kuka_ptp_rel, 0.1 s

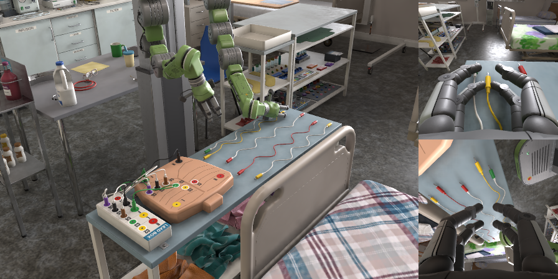R joints 24 -20 84 53 136 155 -56, 480 -282 169, 14 31 -94, -91 42 0, 17, tips 18 -16 147, 18 16 147, -18 16 146, -18 -17 147. L joints -31 16 34 20 -4 -142 -93, 485 188 26, 0 94 -34, 100 0 0, 23, tips 18 20 147, 18 -20 146, -18 -11 145, -18 11 145. Torso joints 729. Base. Camera 1481 -1341 855, -61 63 -48, 73 68 -3

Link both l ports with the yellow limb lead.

L: GRIP(23.4)
L: SET_middle({middle_x -1.0, middle_y -0.1, middle_z -0.7})
